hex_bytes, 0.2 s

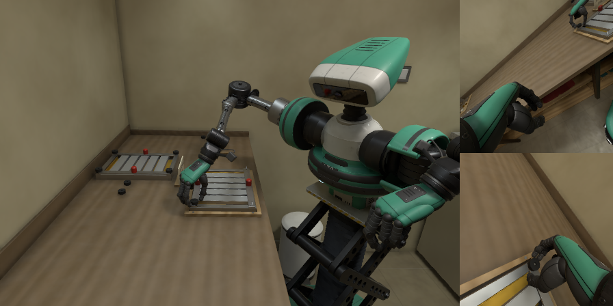R -105 526 858, 0 100 1, -79 1 -61, 35, tips 14 22 124, 23 71 125, 6 72 126, -10 40 65, -22 40 57. L 318 378 475, 1 100 1, 100 -1 5, 16, tips 15 -31 125, 23 -61 126, 7 -62 126, -10 -40 66, -21 -39 59. Base. Camera 573, 1 38 93, 100 -3 0

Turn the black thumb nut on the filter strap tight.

7FE80780080D80844DA248008008008008008008008008008008008007FC7FF813800800800800800800D63800800800800800800800800800800800800800800800800800800
